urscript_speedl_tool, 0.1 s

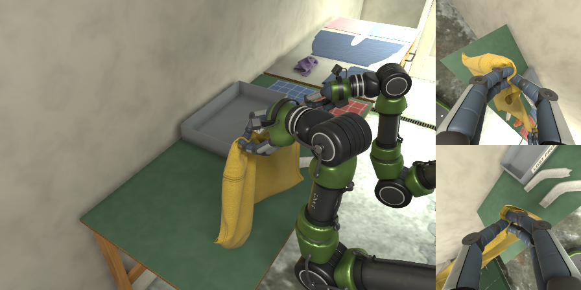R 243 548 851, -58 70 42, 82 51 28, 0, tips 0 -8 145, 12 4 146, -12 3 147. L 46 458 584, -57 71 42, -13 -58 81, 0, tips 0 11 144, 12 0 146, -12 -1 145. Base. Camera 1004, -3 62 78, 100 4 0

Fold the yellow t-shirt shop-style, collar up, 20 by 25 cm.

speedl(in_tool([-0.037, 0.033, 0.021, 0.04, 0.05, -0.01]), a=5) # right
rq_move(255) # right
set_thumb([0.000, 0.000, 0.000]) # right
set_index([0.000, 0.000, 0.000]) # right
set_middle([0.000, 0.000, 0.000]) # right
speedl(in_tool([-0.031, -0.040, 0.017, 0.00, 0.00, 0.00]), a=5) # left
rq_move(255) # left
set_thumb([0.000, 0.000, 0.000]) # left
set_index([0.000, 0.000, 0.000]) # left
set_middle([0.000, 0.000, 0.000]) # left
set_base([0.000, 0.000, 0.00])
